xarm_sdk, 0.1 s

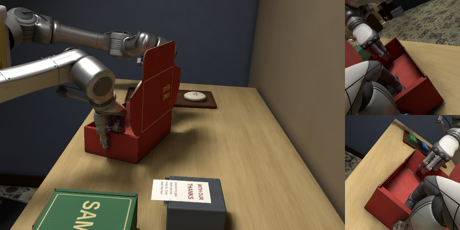R 622 -127 41, 1 -2 -100, -1 100 -2, 3, tips 17 41 134, 19 60 133, 7 59 132, -11 47 60. L 633 105 40, 0 -7 -100, 7 99 -7, 19, tips 15 -31 134, 24 -66 134, 7 -66 134, -11 -48 60. Base. Camera 1028 -963 473, -25 90 -35, 96 29 6
right.set_servo_cartesian([621.5, -126.8, 40.8, -178.6, 0.3, -179.3])
right.set_gripper_position(23)
right.move_thumb(16.9, 40.6, 134.2)
right.move_index(19.0, 59.8, 133.1)
right.move_middle(6.9, 59.3, 132.2)
right.move_ring(-11.4, 47.3, 59.8)
left.set_servo_cartesian([632.6, 105.2, 39.6, -175.8, 0.6, 175.8])
left.set_gripper_position(156)
left.move_thumb(15.4, -30.9, 133.7)
left.move_index(24.2, -66.3, 134.4)
left.move_middle(7.5, -65.9, 134.2)
left.move_ring(-11.1, -47.8, 60.4)
base.move(0.0, 0.0, 0.0)

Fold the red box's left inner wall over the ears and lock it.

right.set_servo_cartesian([621.3, -127.8, 39.3, -178.9, 0.1, -179.6])
right.set_gripper_position(0)
right.move_thumb(22.0, 78.9, 114.1)
right.move_index(21.8, 41.1, 123.4)
right.move_middle(5.1, 42.9, 122.5)
right.move_ring(-11.3, 46.8, 60.4)
left.set_servo_cartesian([631.6, 105.7, 22.1, -176.2, 0.2, 175.8])
left.set_gripper_position(41)
left.move_thumb(16.4, -37.9, 132.7)
left.move_index(25.2, -66.3, 134.4)
left.move_middle(6.5, -64.9, 134.2)
left.move_ring(-11.1, -43.6, 71.1)
base.move(0.0, 0.1, 0.0)
